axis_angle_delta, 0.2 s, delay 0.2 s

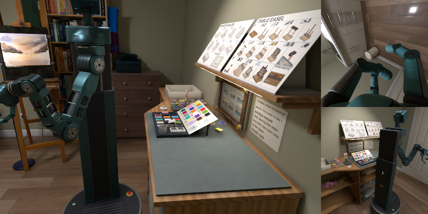R 233 -398 1041, -3 -65 -76, 64 57 -51, 55, tips 0 30 107, 33 19 153, -34 20 153. Base. Camera 1142 35 1361, -90 28 -32, 29 96 3

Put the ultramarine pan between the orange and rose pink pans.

position: 0.1 0.1 0.0; gripper: 5.5; index: 0.0 0.0 0.0; middle: 0.0 0.0 0.0
base: 0.6 0.1 10.9
